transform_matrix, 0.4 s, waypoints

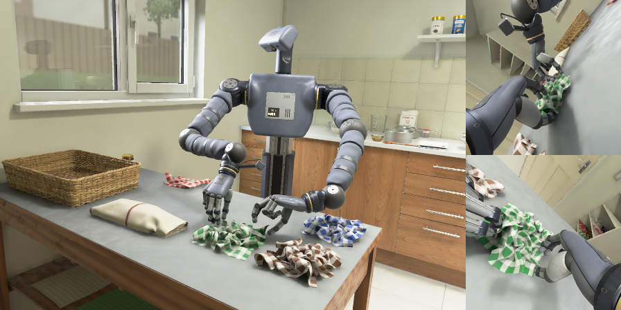R 643 -143 40, 3 -1 -100, 94 -34 4, 31, tips 15 23 124, 24 70 125, 6 70 125, -10 40 66, -21 39 59. L 671 -3 44, 30 -56 -77, 4 82 -58, 42, tips 15 -19 125, 24 -76 126, 6 -75 125, -10 -40 66, -21 -39 60. Base. Camera 1668 62 463, -97 -16 -21, -17 98 4
right matrix: 0.339 0.940 0.033 0.643 0.941 -0.339 -0.014 -0.143 -0.002 0.035 -0.999 0.040; gripper: 0.031; thumb: 0.015 0.023 0.124; index: 0.024 0.070 0.125; middle: 0.006 0.070 0.125; ring: -0.010 0.040 0.066; little: -0.021 0.039 0.059
left matrix: -0.953 0.040 0.301 0.671 -0.143 0.816 -0.560 -0.003 -0.268 -0.577 -0.772 0.044; gripper: 0.042; thumb: 0.015 -0.019 0.125; index: 0.024 -0.076 0.126; middle: 0.006 -0.075 0.125; ring: -0.010 -0.040 0.066; little: -0.021 -0.039 0.060
base: 0.000 0.000 0.000

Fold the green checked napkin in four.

right matrix: 0.339 0.940 0.033 0.644 0.941 -0.338 -0.014 -0.140 -0.002 0.035 -0.999 0.017
left matrix: -0.952 0.038 0.304 0.672 -0.146 0.817 -0.558 -0.002 -0.269 -0.576 -0.772 0.044; thumb: 0.015 -0.018 0.125; index: 0.024 -0.075 0.125
